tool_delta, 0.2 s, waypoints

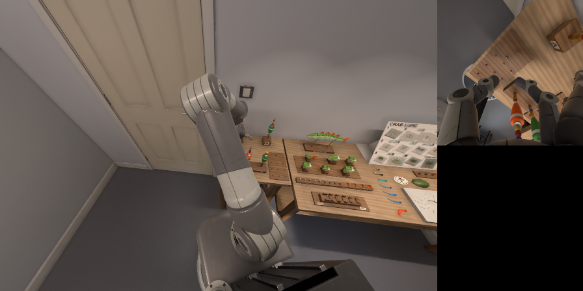R 98 732 606, 0 100 -1, 80 0 60, 31, tips 0 -35 176, 30 125 157, 0 20 178, -30 124 157. Camera 871, 0 77 64, 100 0 0

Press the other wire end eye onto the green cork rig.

R521491532500501498486t500513500i500500500m500498500r500500500
